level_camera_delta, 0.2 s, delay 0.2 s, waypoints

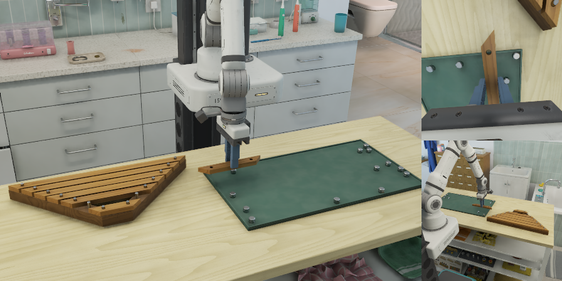R 61 676 1224, 0 100 0, -38 0 93, 23. Base. Camera 746, 0 45 89, 100 -1 0

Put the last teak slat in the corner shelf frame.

R360480430500500500477 B501500500
